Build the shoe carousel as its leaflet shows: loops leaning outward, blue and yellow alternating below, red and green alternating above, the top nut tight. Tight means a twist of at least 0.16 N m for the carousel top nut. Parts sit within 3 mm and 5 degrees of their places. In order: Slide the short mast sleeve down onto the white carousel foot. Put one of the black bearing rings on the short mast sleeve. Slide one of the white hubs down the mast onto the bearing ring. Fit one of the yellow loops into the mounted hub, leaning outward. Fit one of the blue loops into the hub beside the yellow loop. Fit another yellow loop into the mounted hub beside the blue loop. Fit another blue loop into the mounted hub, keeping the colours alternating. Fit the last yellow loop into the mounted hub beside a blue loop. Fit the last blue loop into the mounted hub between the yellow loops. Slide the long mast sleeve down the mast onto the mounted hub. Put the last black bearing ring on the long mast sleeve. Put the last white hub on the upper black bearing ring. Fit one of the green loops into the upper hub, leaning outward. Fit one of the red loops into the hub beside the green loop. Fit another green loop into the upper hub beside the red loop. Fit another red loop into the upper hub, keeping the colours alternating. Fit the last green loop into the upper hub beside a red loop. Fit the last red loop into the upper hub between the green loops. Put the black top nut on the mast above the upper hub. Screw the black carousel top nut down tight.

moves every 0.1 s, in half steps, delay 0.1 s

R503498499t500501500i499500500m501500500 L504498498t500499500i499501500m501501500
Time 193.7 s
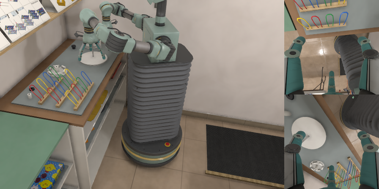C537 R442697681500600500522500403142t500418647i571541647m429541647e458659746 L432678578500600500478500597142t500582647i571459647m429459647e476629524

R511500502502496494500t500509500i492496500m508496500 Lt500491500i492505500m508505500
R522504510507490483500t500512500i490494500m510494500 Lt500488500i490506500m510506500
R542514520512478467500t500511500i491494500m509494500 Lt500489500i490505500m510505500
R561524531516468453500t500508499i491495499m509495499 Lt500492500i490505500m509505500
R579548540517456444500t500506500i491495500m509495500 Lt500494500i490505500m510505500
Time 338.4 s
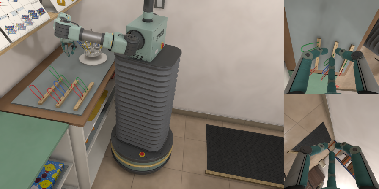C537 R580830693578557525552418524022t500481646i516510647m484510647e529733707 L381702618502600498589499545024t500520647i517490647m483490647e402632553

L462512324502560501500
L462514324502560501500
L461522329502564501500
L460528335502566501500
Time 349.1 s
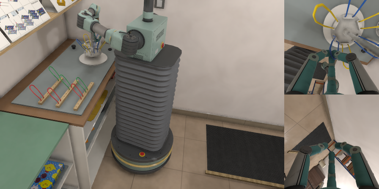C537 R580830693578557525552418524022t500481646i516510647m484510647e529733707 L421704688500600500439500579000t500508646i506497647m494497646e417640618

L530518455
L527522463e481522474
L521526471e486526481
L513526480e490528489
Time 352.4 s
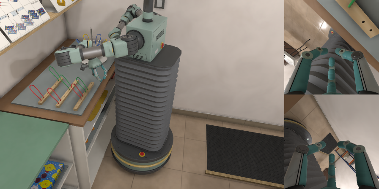C537 R487740713560577522575437517038t500473647i523514647m477514647e492661746 L443732589539588474425547546024t500520647i517490647m483490647e403664540

R376392569489492521500 L562576361479496496500
R377394575489492524500 L567582365482500495500
R378394578489492524500 L571586370483504493500
R376396579488490526500 L575590375484510495500
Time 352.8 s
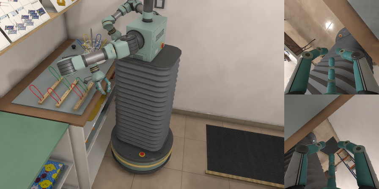C537 R465723725548586519582448525038t500473647i523514647m477514647e493643746 L453746565542583464425554538024t500520647i517490647m483490647e412672523

R375400581488490526500 L578594381487514494500
R368414578482488531500 L582596386490518493500
R361436574476484540500 L586600391491522492500
R353470564467480550500 L590602396493524493500
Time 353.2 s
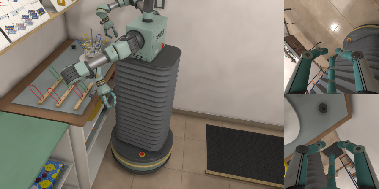C537 R448710735536592514586461532038t500473647i523514647m477514647e492636744 L463759549543579457430559540024t500520647i517490647m483490647e417678517

R352502554463476560500 L593606401494528491500
R370530542464478558500 L596606405497528491500
R397548530472480551500 L595608407496530488500
R434558517480488535500 L594608408496528488500
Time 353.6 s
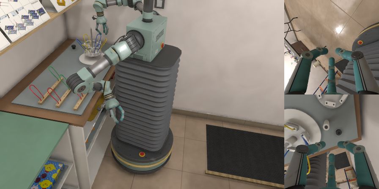C537 R423711744505600497588497547038t500473647i523514647m477514647e490642744 L479777532539575447441565548024t500520647i517490647m483490647e424692516

R463560505 L591612409494528487500
R487546498 L586620415495528485500
R496528495499498504500 L580630426495530482500
L570642441493530478500
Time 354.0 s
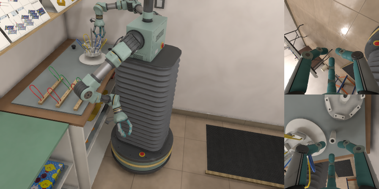C537 R418719744497600492586506550038t500473647i523514647m477514647e489648745 L490793520537571440452570553024t500520647i517490647m483490647e430703518

R501502498 L560650456492528476500
L547652471490526475500
L539644480490522475500
L529620488493518478500
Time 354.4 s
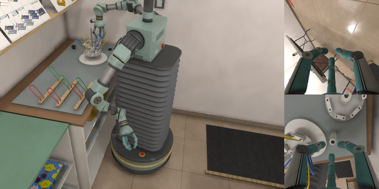C537 R418720744497600493586507550038t500473647i523514647m477514647e489649745 L500819512536561430472579555024t500520647i517490647m483490647e445725532

L522592493495512485500
L512556496498508492500
hold
hold
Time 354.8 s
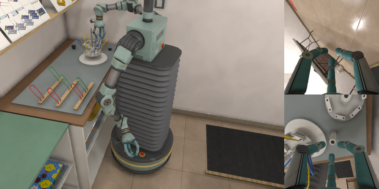C537 R418720744497600493586507550038t500473647i523514647m477514647e489649745 L503830511537557426481582554024t500520647i517490647m483490647e454733540

hold
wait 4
R504496498 L500500500
L500502500
hold
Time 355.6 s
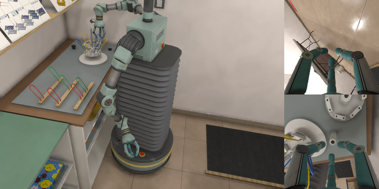C537 R418720744497600493586507550038t500473647i523514647m477514647e489649745 L503831511536557426481582554024t500520647i517490647m483490647e456733540

R502496497
hold
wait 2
R501518503
R499538504
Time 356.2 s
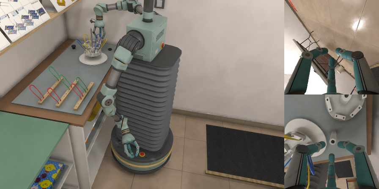C537 R418720744497600493586507550038t500473647i523514647m477514647e489649745 L503831511536557426481582554024t500520647i517490647m483490647e456734541

R499552504
R499552502
R500536500
R501520498
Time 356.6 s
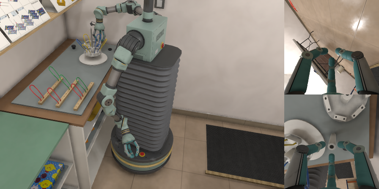C537 R417728745497600492586507550038t500473647i523514647m477514647e488654744 L503831511536557426481582554024t500520647i517490647m483490647e456734541

hold
hold
hold
Rt500504500i496497500m504497500
R501500498t500505500i495497500m505497500
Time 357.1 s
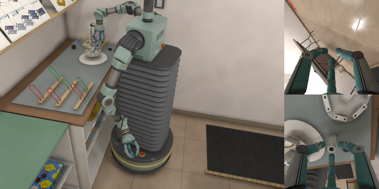C537 R417729745497600493586507550036t500474647i522513647m478513647e488654744 L503831511536557426481582554024t500520647i517490647m483490647e456734541

Rt500505500i495497500m505497500
R502502497t500505500i495497500m505497500
Rt500505500i495497500m505497500
Rt500505500i495497500m505497500
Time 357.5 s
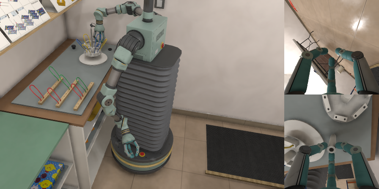C537 R417730745497600493586507550022t500481647i516509647m484509647e488655744 L503831511536557426481582554024t500520647i517490647m483490647e456734541

R503500499t500505500i495497499m505497499
R503498499t500502499i496498498m504498498
R501480498t500505497i492495495m508495495
R501454498t500508495i488493493m512493493
R498414499t500509496
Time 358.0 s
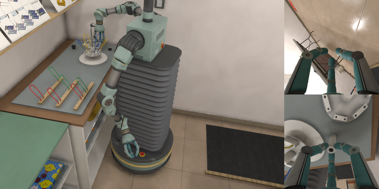C537 R417730745497600493586507550019t500482647i515509647m485508647e488654744 L503831511536557426481582554024t500520647i517490647m483490647e456734541

R497382501
R496352499
R495336497
R493326488501498498500m510494494
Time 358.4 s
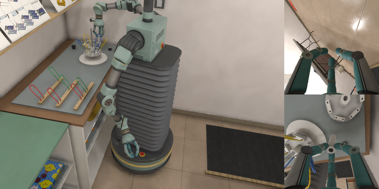C537 R417715745496600493586507550018t500482646i514508646m486508646e489646744 L503831511536557426481582554024t500520647i517490647m483490647e456734541

R494326472
R493332448
R494342422501498498500
R495354399
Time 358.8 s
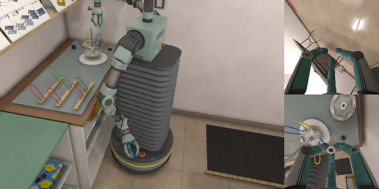C537 R415689742497600493586506551018t500482646i514508646m486508646e488632741 L503831511536557426481582554024t500520647i517490647m483490647e456734541

R494366381
R493378369
R492388363500498500500
R491404365
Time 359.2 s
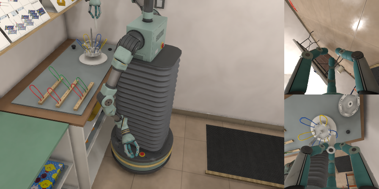C537 R414666723497600494585506552018t500482646i514508646m486508646e484616733 L503831511536557426481582554024t500520647i517490647m483490647e456734541

R490424376
R493452402
R496476430501500498500
R499492461
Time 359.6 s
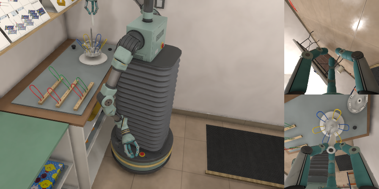C537 R412655707497600494585506552018t500482646i514508646m486508646e481611727 L503831511536557427481582554024t500520647i517490647m483490647e456734541

R502496482500500500500t500509496i490493494m509494495
hold
hold
R503498499
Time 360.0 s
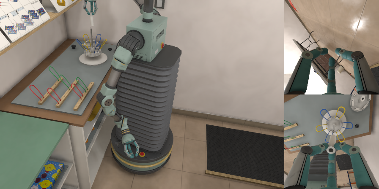C537 R411655702498600494585505552018t500482646i514508646m486508646e479610725 L503831511536557426481582554024t500520647i517490647m483490647e456734541

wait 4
R502498501
hold
hold
hold
R503498499
hold
hold
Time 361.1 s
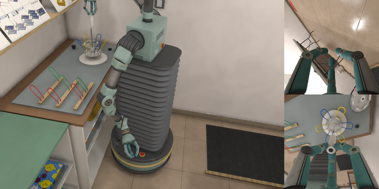C537 R411655702498600494585505552018t500482646i514508646m486508646e479610725 L503831511536557426481582554024t500520647i517490647m483490647e456734541

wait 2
R495510508498500503500
R486520515498500506500
R485530516i491492495m509493496
R491532511
R497530505499500502500
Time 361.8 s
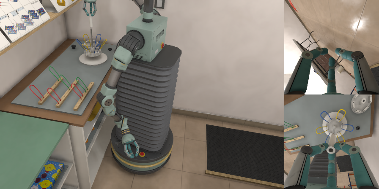C537 R409659704495600493585507552018t500482646i515508646m486508646e479613727 L503831511536557426481582554024t500520647i517490647m483490647e456734541

R502526501
R503524499
R503522499
R503516499
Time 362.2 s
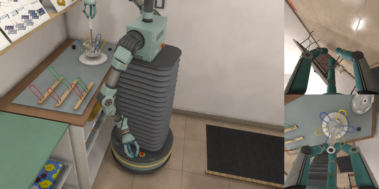C537 R409663704495600493585508552018t500482646i515508646m486508647e479615728 L503831511536557427481582554024t500520647i517490647m483490647e456734541

R503510499
hold
hold
R502504501
R502502501
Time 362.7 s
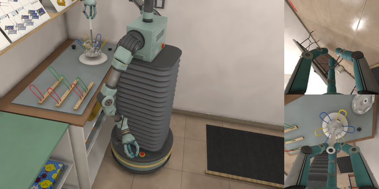C537 R409663704494600493585508552018t500482646i515507646m486507646e479616728 L503831511536557427481582554024t500520647i517490647m483490647e456734541

hold
R501502498
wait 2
R502502497
R503502495
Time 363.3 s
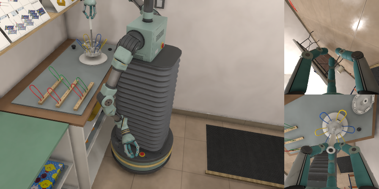C537 R409663704495600493585508552018t500482646i515507646m486507646e478616728 L503831511536557427481582554024t500520647i517490647m483490647e456734541

R505502496
R507502497
R507502500
R506502502
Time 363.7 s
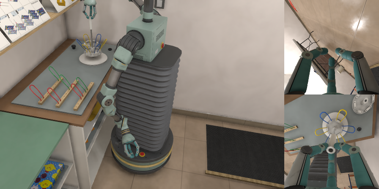C537 R409663704495600493585508552018t500482646i515507646m486507646e478616728 L503831511536557427481582554024t500520647i517490647m483490647e456734541

R505502503
R504502505
R502502504
R499502504
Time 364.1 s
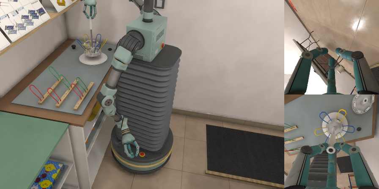C537 R409663704495600493585508552018t500482646i515507646m486507646e479616729 L503831511536557427481582554024t500520647i517490647m483490647e456734541

hold
R497502501
R498502499
R498502496
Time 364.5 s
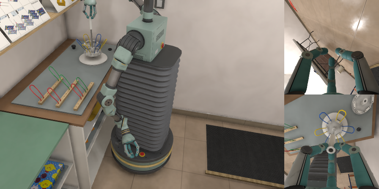C537 R409663705495600493585508552018t500482646i515507646m486507646e479616728 L503831511536557427481582554024t500520647i517490647m483490647e456734541

R501502496t500510495i491494495m508493495
R502502494
R505502496
R506502499
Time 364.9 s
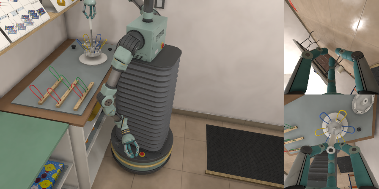C537 R408663704495600493585508552018t500482646i515507646m486507646e478616728 L503831511536557427481582554024t500520647i517490647m483490647e456734541

hold
R504504501
R504506501
R503508499
R503508499
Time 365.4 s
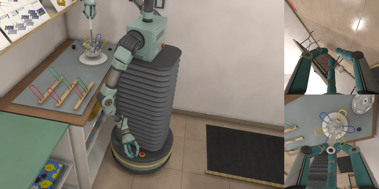C537 R409663704495600493585508552018t500482646i514508646m486507646e479616728 L503831511536557427481582554024t500520647i517490647m483490647e456734541

hold
R503508499
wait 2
R503504499
R503502499
R502502501
R500502500
hold
R501502496
